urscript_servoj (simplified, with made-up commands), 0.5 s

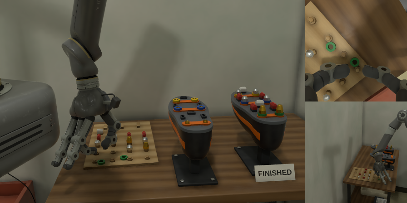R joints 13 50 32 119 -71 44 -112, 474 84 49, -7 -14 -99, -97 24 3, 22, tips 0 -24 158, 30 125 157, 0 22 160, -30 119 162. Torso joints 791. Base. Camera -159 -379 427, 86 40 -30, 41 -91 -3
servoj([0.2203, 0.8775, 0.5633, 2.0782, -1.2346, 0.7614, -1.9518])
rq_move(218)
set_thumb([0.000, -0.024, 0.158])
set_index([0.030, 0.125, 0.157])
set_middle([0.000, 0.022, 0.160])
set_ring([-0.030, 0.119, 0.162])
set_torso([0.791])
set_base([0.000, 0.000, 0.0000])

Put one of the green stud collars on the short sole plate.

servoj([0.1953, 0.9508, 0.5241, 2.0506, -1.2928, 0.7152, -1.8846])
set_middle([0.000, 0.021, 0.160])
set_ring([-0.030, 0.121, 0.159])
set_base([0.000, 0.000, -0.0001])
